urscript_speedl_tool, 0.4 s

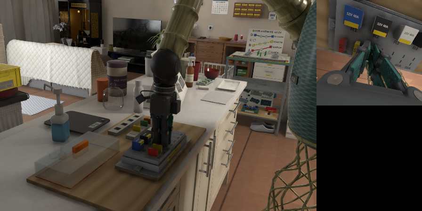R 27 385 814, 0 100 0, 42 0 91, 8. Base. Camera 472, 1 32 95, 100 -4 0

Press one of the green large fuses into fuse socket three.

speedl(in_tool([0.001, 0.000, 0.001, 0.00, 0.00, 0.00]), a=5)
rq_move(254)
set_base([0.000, 0.000, 0.000])
